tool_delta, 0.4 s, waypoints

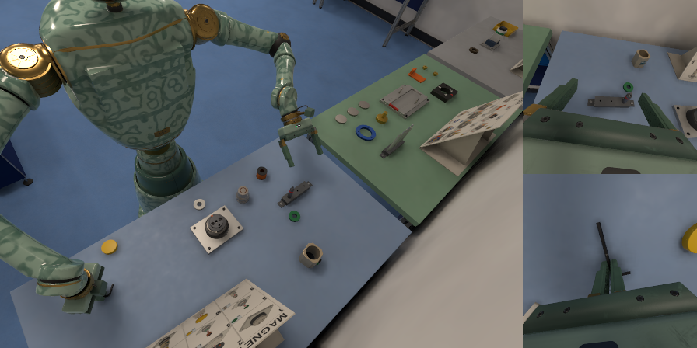R -359 842 140, 1 100 -1, -2 1 100, 5. L 224 695 557, 42 57 -71, -86 0 -51, 110. Base. Camera 855, 9 82 56, 99 -10 0

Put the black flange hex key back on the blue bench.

R500500500500500500519 L501500500500500501500 B500500500
